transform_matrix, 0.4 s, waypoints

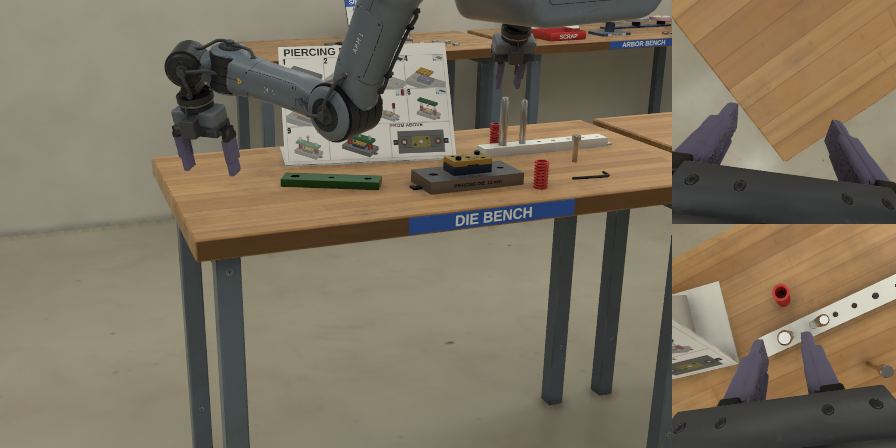R 597 -502 184, 36 -22 -91, -52 -85 0, 37. L 559 317 117, 11 -22 -97, -88 -48 1, 94. Base. Camera -956 1050 566, 78 -53 -32, -56 -83 -1
right matrix: 0.775 -0.520 0.360 0.597 -0.471 -0.854 -0.218 -0.502 0.421 0.000 -0.907 0.184; gripper: 0.037
left matrix: 0.471 -0.875 0.109 0.559 -0.847 -0.483 -0.223 0.317 0.248 0.012 -0.969 0.117; gripper: 0.094
base: 0.000 0.000 0.000

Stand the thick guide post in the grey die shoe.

right matrix: 0.775 -0.519 0.360 0.610 -0.471 -0.854 -0.218 -0.510 0.421 0.000 -0.907 0.132
left matrix: 0.471 -0.875 0.109 0.558 -0.847 -0.483 -0.223 0.317 0.248 0.012 -0.969 0.116
